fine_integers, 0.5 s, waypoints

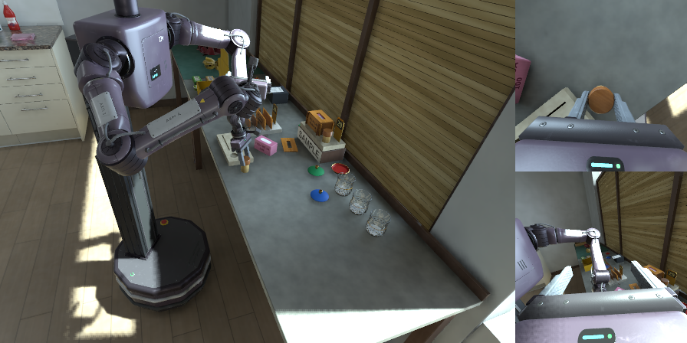R 466 -45 1326, -20 98 -7, 98 20 -7, 110. L 424 145 863, 23 -5 -97, -20 -98 0, 45. Base. Camera 672 -975 1691, -13 78 -61, 98 21 6
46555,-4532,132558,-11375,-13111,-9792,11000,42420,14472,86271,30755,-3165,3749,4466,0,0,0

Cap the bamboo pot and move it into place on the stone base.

46374,-4514,132656,-11379,-13134,-9803,11000,42260,14363,89231,30751,-3169,3749,3482,10,2,2
